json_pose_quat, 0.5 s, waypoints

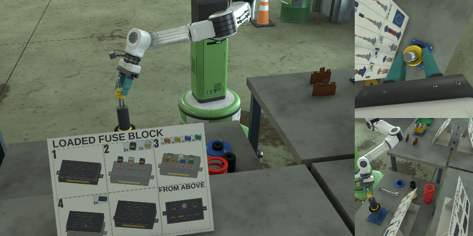R 507 -626 334, 18 -45 -88, -93 -37 0, 36. Base. Camera 1956 -813 1079, -82 24 -53, 30 95 -4
{"arm": {"position": [0.507, -0.626, 0.334], "rotation": [0.138, 0.801, -0.545, 0.207], "gripper": 0.036}, "base": [0.000, 0.000, 0.000]}

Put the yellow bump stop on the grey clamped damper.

{"arm": {"position": [0.507, -0.626, 0.290], "rotation": [0.139, 0.801, -0.545, 0.208], "gripper": 0.032}}
